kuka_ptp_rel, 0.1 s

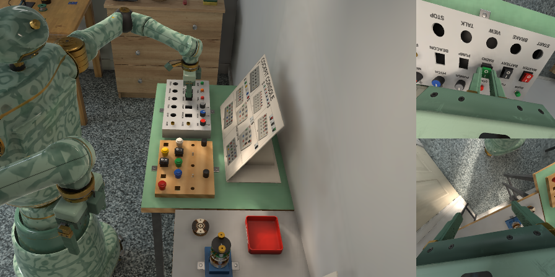R joints 148 59 -120 111 -102 116 -172, 424 -308 259, 0 0 -100, 0 100 0, 110. L joints 100 86 -98 101 119 -100 62, 407 506 57, -1 1 -100, -28 96 1, 18. Torso joints 297. Base. Camera 763 -707 969, -15 72 -68, 96 26 5

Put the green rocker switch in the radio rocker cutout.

L: PTP_REL {A1 -0.78, A2 -0.30, A3 -0.34, A4 -0.33, A5 -0.73, A6 1.23, A7 -0.56}
L: GRIP(0.0)
